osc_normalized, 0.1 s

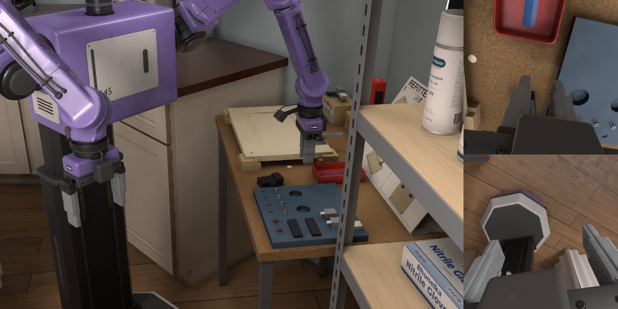R 341 -250 981, 0 0 -100, -1 -100 0, 94. L 384 406 873, 0 1 -100, 77 -64 -1, 25. Base. Camera 1145 -757 1548, -60 67 -44, 74 67 1

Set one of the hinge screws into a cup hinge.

[0.000, 0.000, 0.000, 0.000, 0.000, 0.000, -1.00, 0.047, -0.133, 0.000, 0.000, 0.000, 0.000, 0.46, 0.000, 0.000, 0.000]
